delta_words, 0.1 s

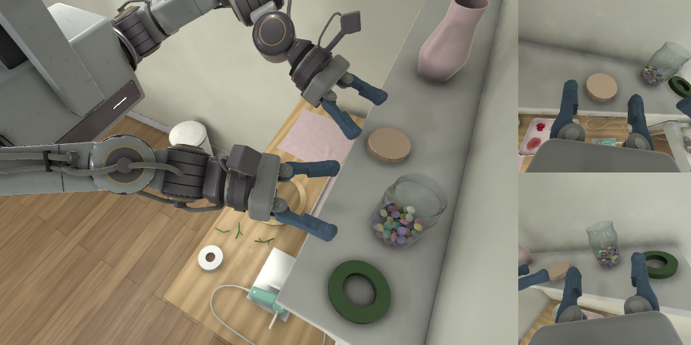R 65 310 171, 98 8 -19, -19 0 -98, 72. L 142 319 319, 74 37 -57, -61 0 -79, 72. Base. Camera 1787, -5 83 56, 100 6 0

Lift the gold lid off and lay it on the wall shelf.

R left 37 up 8 away 7 tipaway 2 tipleft 11 L left 32 up 26 away 25 tipaway 6 ccw 1 tipleft 8 B500500500
